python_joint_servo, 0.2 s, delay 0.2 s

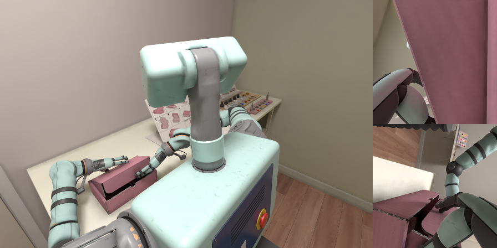R joints 57 71 -66 133 -133 23 133, 424 -77 94, 70 33 -63, -38 92 6, 81, tips 13 -11 103, 18 89 104, 3 89 105. L joints 48 14 -12 76 119 -95 -74, 538 -10 83, 31 -65 -69, 54 72 -44, 81, tips 14 6 102, 18 -89 104, 3 -89 105. Torso joints 219. Base. Camera -116 245 632, 60 -65 -47, -73 -68 0
right.servo_j([0.999, 1.244, -1.155, 2.314, -2.325, 0.396, 2.317])
right.gripper.move(0.081)
right.move_thumb(0.013, -0.011, 0.103)
right.move_index(0.018, 0.089, 0.104)
right.move_middle(0.003, 0.089, 0.105)
left.servo_j([0.834, 0.248, -0.213, 1.332, 2.084, -1.650, -1.293])
left.gripper.move(0.081)
left.move_thumb(0.014, 0.006, 0.102)
left.move_index(0.018, -0.089, 0.104)
left.move_middle(0.003, -0.089, 0.105)
torso.move(0.219)
base.move(0.000, 0.000, 0.000)

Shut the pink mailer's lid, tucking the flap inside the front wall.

right.servo_j([0.964, 1.233, -1.135, 2.318, -2.366, 0.412, 2.331])
right.move_middle(0.002, 0.084, 0.106)
left.servo_j([0.846, 0.261, -0.241, 1.347, 2.058, -1.678, -1.303])
left.move_thumb(0.017, 0.007, 0.102)
left.move_index(0.024, -0.089, 0.104)
